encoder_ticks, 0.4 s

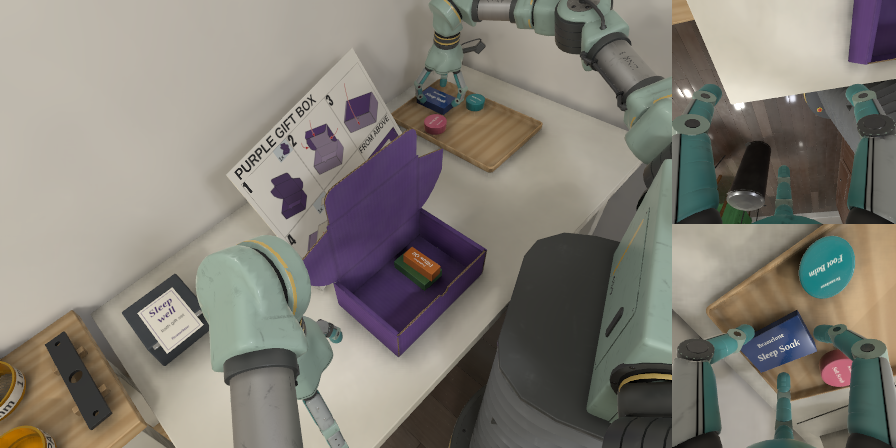R joints 106 59 -119 55 -105 93 45, 538 -591 43, 7 -5 -100, -17 98 -6, 76, tips 0 -46 147, 40 23 146, -40 23 146. L joints 130 53 -105 108 -105 123 -79, 418 285 237, 0 0 -100, 0 -100 0, 142, tips 0 82 147, 71 -41 147, -71 -41 147. Torso joints 262. Base. Camera 225 422 798, 38 -53 -76, -89 -45 -13
3254,2719,692,2675,858,3106,2565,76,0,-46,147,40,23,146,-40,23,146,3526,2650,849,3275,853,3446,1154,142,0,82,147,71,-41,147,-71,-41,147,262,0,0,2048

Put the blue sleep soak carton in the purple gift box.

3226,2722,702,2678,866,3078,2579,77,0,-46,147,40,24,146,-41,23,146,3527,2650,849,3275,853,3446,1153,142,0,82,147,71,-41,147,-71,-41,147,262,0,0,2048
